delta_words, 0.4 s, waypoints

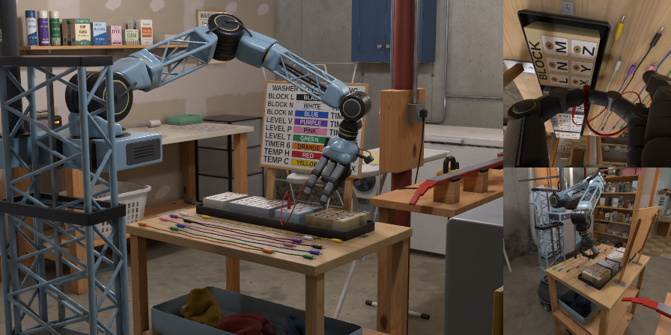R 246 455 2324, -23 95 19, -59 2 -81, 3, tips 0 -15 159, 30 94 177, 0 12 162, -30 95 176. Base. Camera 607, 0 16 99, 100 1 0

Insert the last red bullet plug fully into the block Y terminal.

R right 4 down 29 away 24 tipaway 10 cw 3 tipleft 13 close 3t500523483i500500500m500464470r500500500 B500500500
